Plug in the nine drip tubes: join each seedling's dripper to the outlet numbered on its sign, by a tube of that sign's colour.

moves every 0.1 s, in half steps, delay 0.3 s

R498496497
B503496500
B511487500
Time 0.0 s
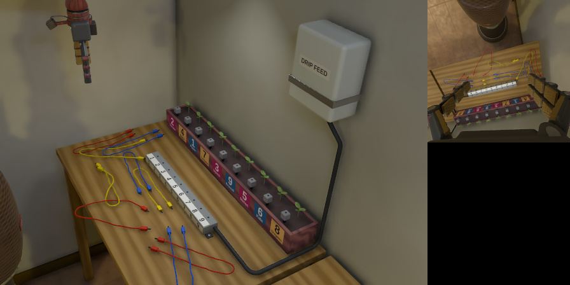C534 R402663585500600500469500595132e311583536

B520476500
B528466500
R508500491 B532460500
B533460500
B530464500
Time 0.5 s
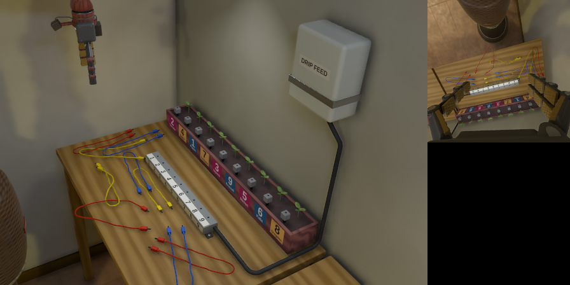C534 R409663581501600500469500595132e317583532

B523472500
B514484500
hold
hold
hold
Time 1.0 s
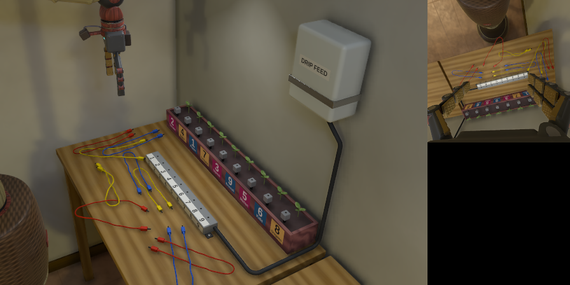C534 R431663567500600500469500595132e337583519

hold
hold
hold
hold
hold
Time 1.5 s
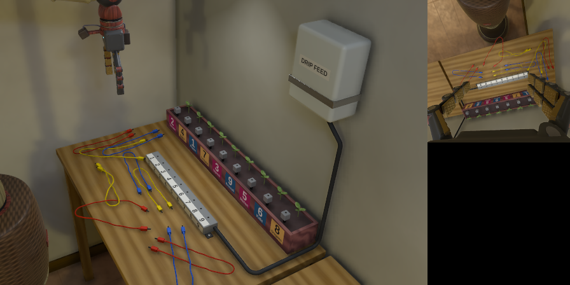C534 R430663568500600500469500595132e339583518

R496512508500500500460
R499532521500502500460
R501562543500504500460
R500584561500506497500
R497602571502510496500
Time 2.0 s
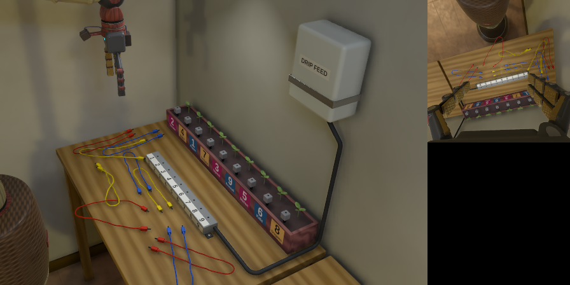C534 R430665569500600500469500595132e340583518

R496606572502514493460
R496604572502516493460
R494602573504518492460
R495606575504518492460
R497606574502518493460
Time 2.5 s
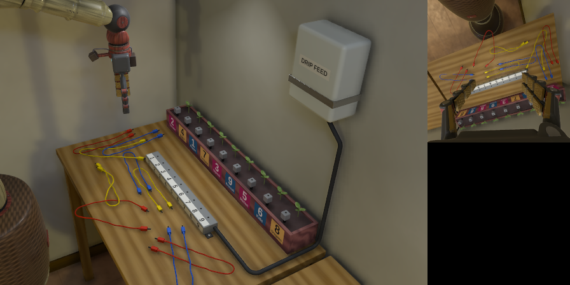C534 R431690587503600499479502598107e349586527

R498604575503518495461
R499604577505518493500
R497606576504518492500
R497604576504518492500
R497604576502518493500
